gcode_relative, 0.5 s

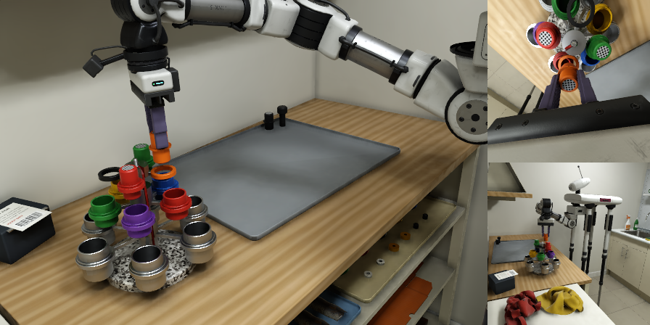R 630 418 260, -1 0 -100, 92 -39 -1, 28. Base. Camera 9 853 541, 63 -65 -41, -73 -68 -5

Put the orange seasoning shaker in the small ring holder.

G91 G1 X-0.6 Y-0.4 Z-3.9 A0.0 B0.0 C0.0 S17.2
